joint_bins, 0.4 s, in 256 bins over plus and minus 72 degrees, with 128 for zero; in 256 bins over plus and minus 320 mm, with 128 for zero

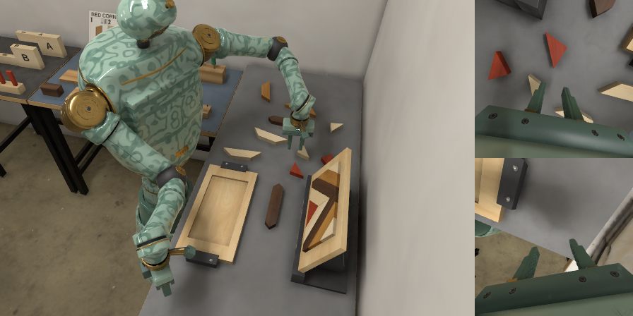R joints 45 -21 48 104 71 149 -1, 425 -363 95, -1 -1 -100, 89 -45 -1, 60. L joints 57 64 -69 108 101 -99 14, 413 337 76, 0 -1 -100, -85 -52 0, 32. Torso joints 393. Base. Camera 867 -592 1063, -43 54 -72, 78 62 0

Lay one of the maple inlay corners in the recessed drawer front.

128 128 128 128 128 128 128 140 127 129 128 126 127 130 130 116 128 128 128 128
